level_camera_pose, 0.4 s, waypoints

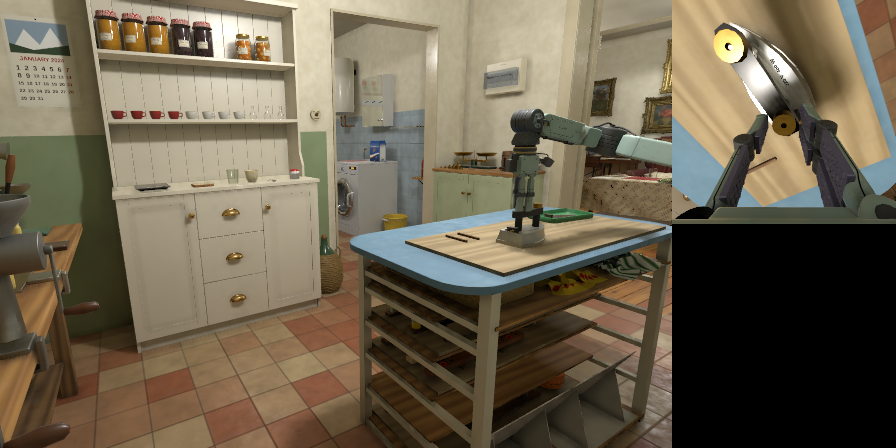R 560 211 1168, 0 100 1, -2 1 -100, 37. Base. Camera 1129, -1 22 98, 100 3 0
R640553542500600501498501400037 B500500500

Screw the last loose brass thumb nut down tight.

R640553542500600500496500400018
